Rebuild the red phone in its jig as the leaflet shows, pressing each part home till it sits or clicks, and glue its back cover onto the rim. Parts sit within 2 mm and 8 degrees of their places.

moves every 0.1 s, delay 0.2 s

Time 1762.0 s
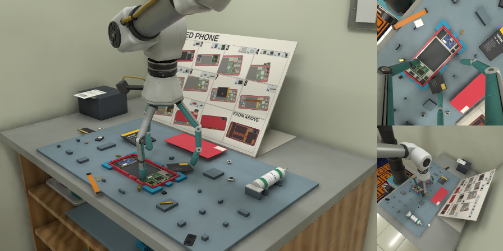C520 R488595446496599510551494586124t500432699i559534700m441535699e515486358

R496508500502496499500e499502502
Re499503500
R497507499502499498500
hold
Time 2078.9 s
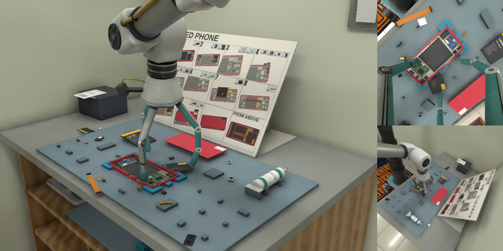C520 R487596446496599510546493588124t500432699i559534700m441534699e515484359

hold
hold
hold
hold
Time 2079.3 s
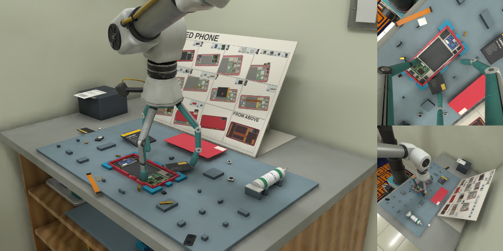C520 R487596446496599510546493588124t500432699i559534700m441534699e515484359

Rt500500501
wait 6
R499504498
R500499498502503498500
R501494497502506498500
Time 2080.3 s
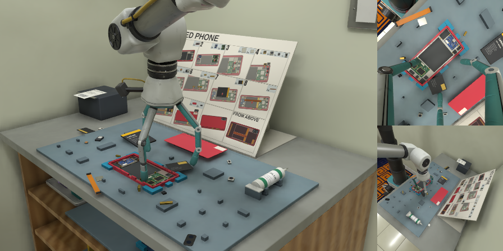C520 R487596446496599510546493588124t500431700i559534700m441534699e515484359

R501494497
hold
R499498499501501499500
R498500500
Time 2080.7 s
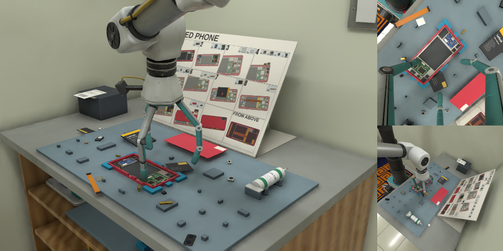C520 R488594445498599512550491586124t500432700i559534700m441534699e515484357

R498504500500500500500
R498509500
R497510501500497501500
R496508501500495500500
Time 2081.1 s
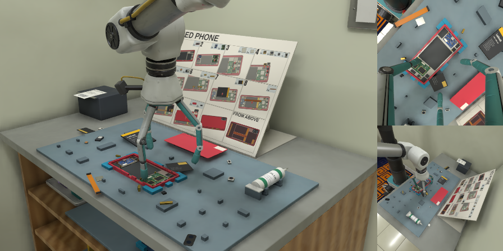C520 R488594445498599512551491586124t500432700i559534700m441534699e515484356

R496506501500495500500
Rt500501500
hold
hold
